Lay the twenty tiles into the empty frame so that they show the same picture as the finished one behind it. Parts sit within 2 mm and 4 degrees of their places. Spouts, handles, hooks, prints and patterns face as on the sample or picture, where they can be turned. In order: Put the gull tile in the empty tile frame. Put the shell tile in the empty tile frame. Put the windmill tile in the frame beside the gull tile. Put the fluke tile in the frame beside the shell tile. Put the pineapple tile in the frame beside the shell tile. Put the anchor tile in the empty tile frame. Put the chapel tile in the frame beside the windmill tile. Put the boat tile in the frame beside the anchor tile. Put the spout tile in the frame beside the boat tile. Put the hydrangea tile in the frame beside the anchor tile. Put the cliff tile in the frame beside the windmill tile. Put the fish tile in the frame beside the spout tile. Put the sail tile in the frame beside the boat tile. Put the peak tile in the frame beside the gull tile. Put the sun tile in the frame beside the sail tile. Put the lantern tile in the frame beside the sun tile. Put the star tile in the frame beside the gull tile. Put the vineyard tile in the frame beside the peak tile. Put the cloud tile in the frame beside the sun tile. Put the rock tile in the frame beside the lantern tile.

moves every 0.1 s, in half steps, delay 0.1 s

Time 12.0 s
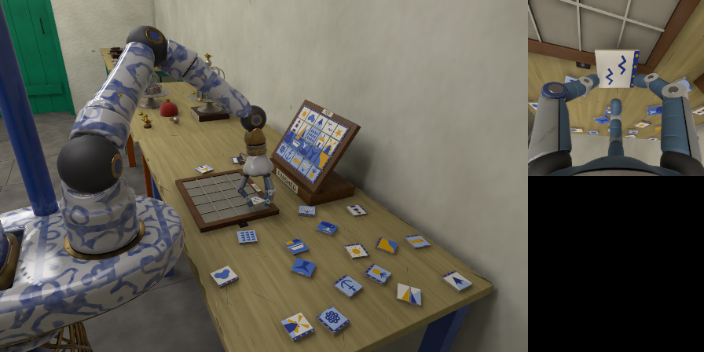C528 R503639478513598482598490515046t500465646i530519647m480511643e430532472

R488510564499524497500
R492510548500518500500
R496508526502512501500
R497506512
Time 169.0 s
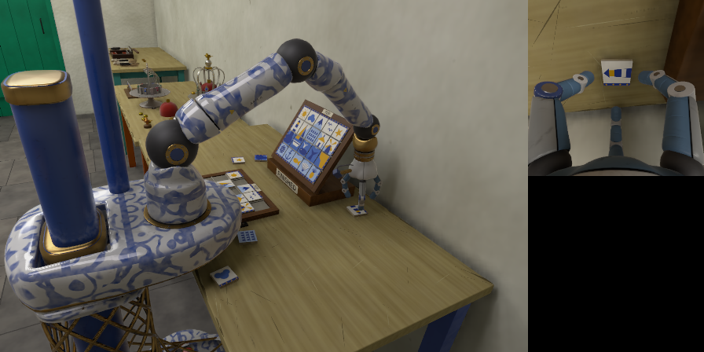C528 R585643491512599504521494598071t500456647i538522647m463522646e519534457

hold
hold
R500498500
hold
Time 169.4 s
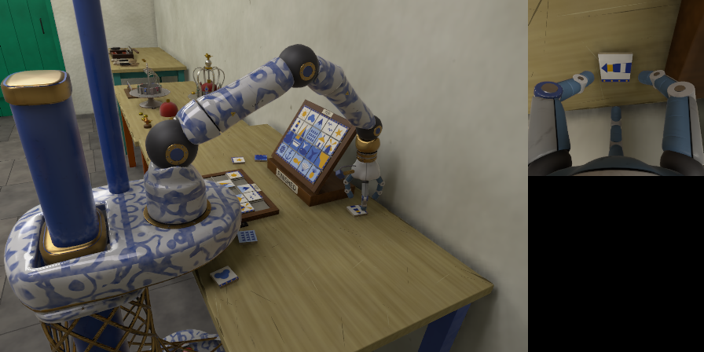C528 R588644492513599504521493598071t500456647i538522647m463522646e520536457

hold
R506508502
R512516502
R516524502
R516528502
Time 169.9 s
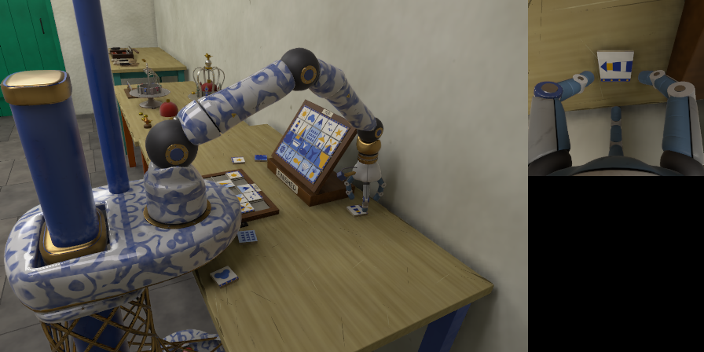C528 R589646492513599504521493598071t500456647i538522647m463522646e521538458

R512528502
R506522502501502498500t500503500i497499500m502499501
R502514501t500509500i493496500m507496501
R500506500t500512500i490494500m510494500
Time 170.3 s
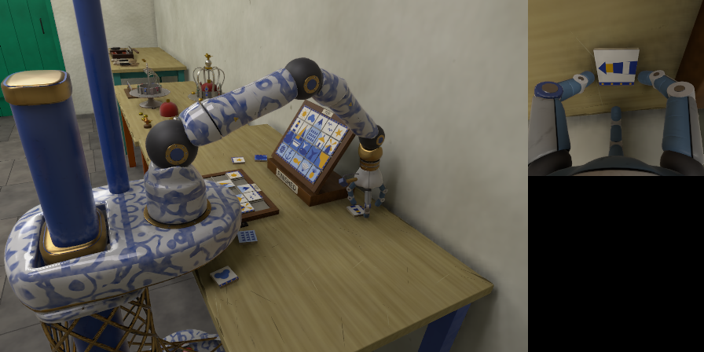C528 R591651493513599504521493597069t500458647i537522647m463521647e524543458

Rt500512500i490494500m510494500
R500502500t500501499i498498499m502499499
Rt500503498i494495498m503498498
Rt500507497i490492496m506496497
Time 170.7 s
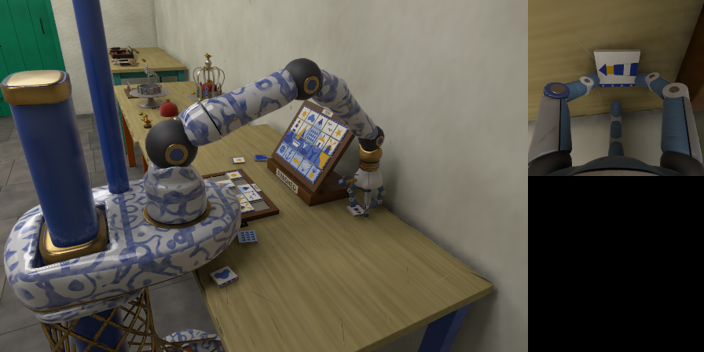C528 R591652493513599505521493597054t500465647i532520647m472516647e524544459

hold
Rt500510498i489491497m507496498
R498498499t500510498i490490497
R489486496499496502500i491489497
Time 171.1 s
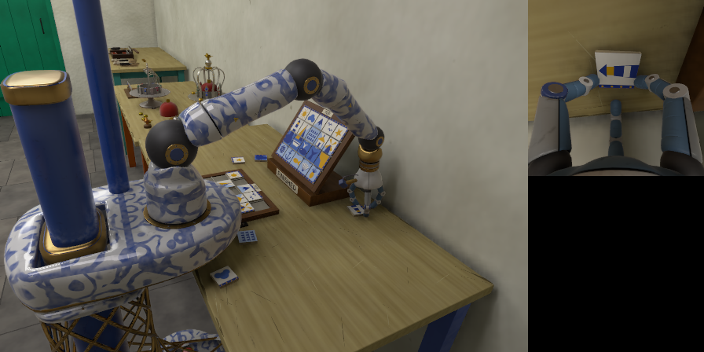C528 R591652493513599504521493597047t500465646i529521646m479512644e524544459

R476474491499492502500i492488497
R454466480499486502500
R432468471499480504500
R412470466499476504500
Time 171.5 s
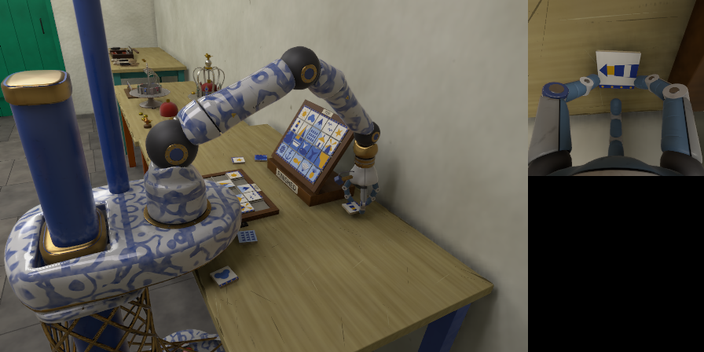C528 R584647490512599505514493599046t500465646i529521646m481511643e521537456

R402472464498472506500i492487497
R395476466498468506500
R395480468496468505500
R395482472496466505500
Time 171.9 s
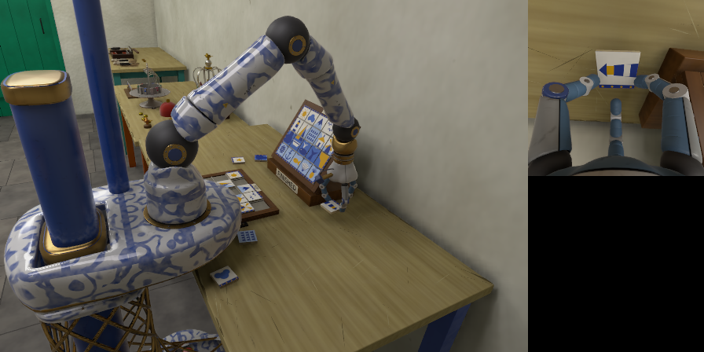C528 R564642483509599506493495600046t500465647i530520646m481511643e513521450

R392482480498466506500
R390484485499464504500
R388486495497462503500i492487496
R391488509499462504500
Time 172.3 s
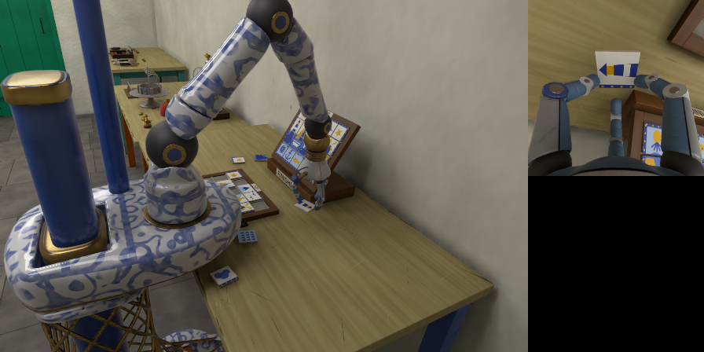C528 R541638479506600506468496595046t500465647i530520646m481511643e503510445

R396490520499462502500
R400492532502462501500
R402494543502460501500
R407496552504462500500
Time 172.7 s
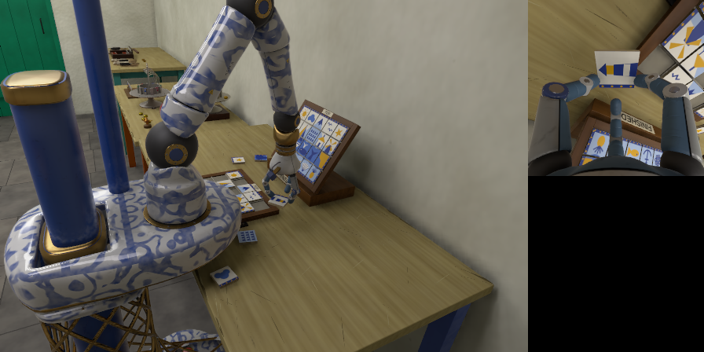C528 R519636484504600508443496582046t500465647i531520646m481511643e493504446

R411498558506462500500
R415500566506462500500
R417500571509462499500
R420502574511464500500i492487497
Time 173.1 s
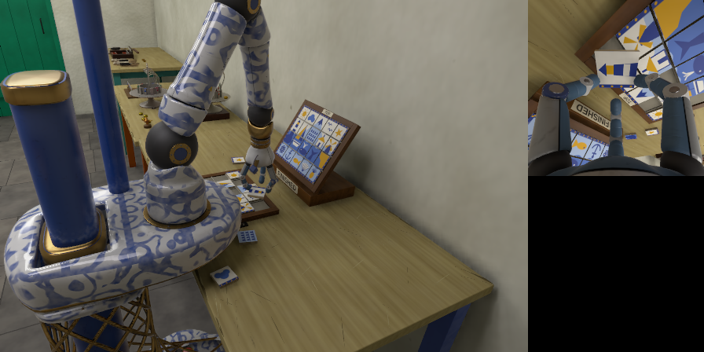C528 R500636497503599513423494563046t500465647i531520646m481511643e486502452

R422502575511464500500
R425504578512464502500
R426506581514464503500
R428508581514466503500
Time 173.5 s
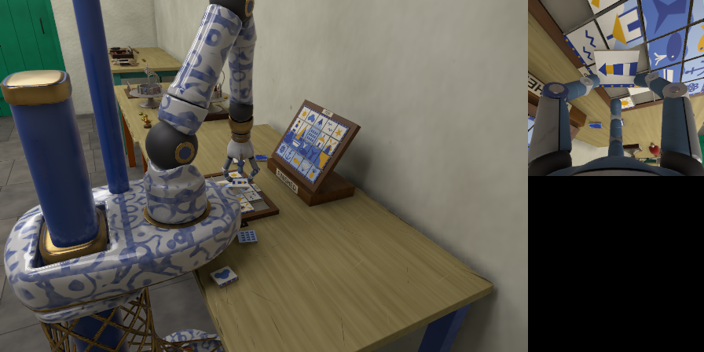C528 R483637514498598521409490540047t500465647i532519647m481511643e482504460

R432508581514466503500
R436508576513468505500
R444510568513472505500
R457510556509478504500
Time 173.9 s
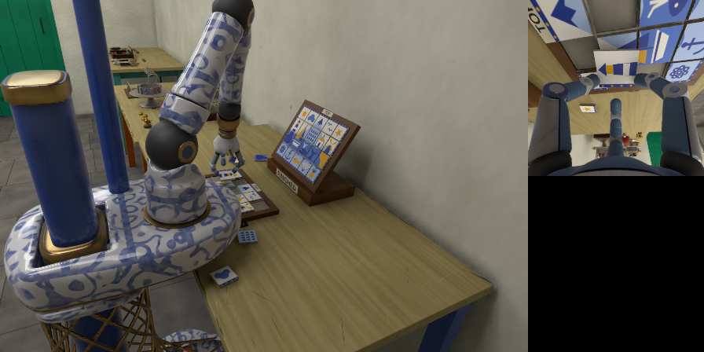C528 R469639531490595528402485516047t500465647i532519647m481511643e482509470

R468510543507484503500
R482508525506490502500
R490506509
R497504503
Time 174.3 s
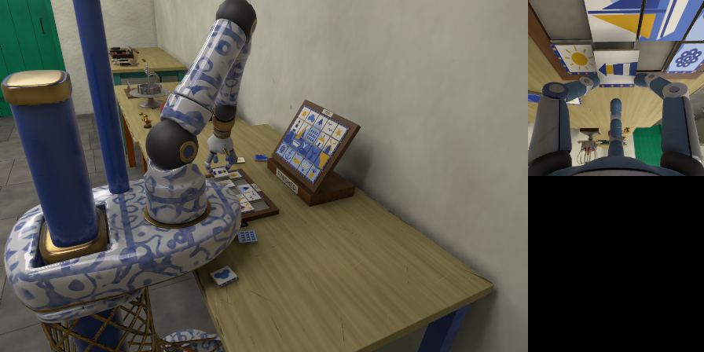C528 R462641539485594531402483504047t500465647i532519647m481511643e484514476

hold
hold
hold
hold
R504506501494500498500
